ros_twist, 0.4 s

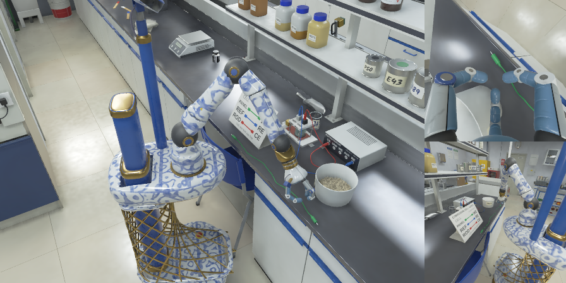R 522 -245 908, 36 -47 -81, -38 71 -59, 30, tips 0 -23 133, 19 11 133, -20 11 133. Base. Camera 118 -1221 2022, 3 78 -62, 100 -8 -5

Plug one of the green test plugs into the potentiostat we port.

twist: {linear: {x: 0.016, y: -0.018, z: -0.063}, angular: {x: -0.08, y: 0.12, z: 0.14}}
gripper: {position: 0.030}
thumb: {thumb_x: 0.000, thumb_y: 0.000, thumb_z: 0.000}
index: {index_x: 0.000, index_y: 0.000, index_z: 0.000}
middle: {middle_x: 0.000, middle_y: 0.000, middle_z: 0.000}
cmd_vel: {linear: {x: 0.000, y: 0.000}, angular: {z: 0.000}}
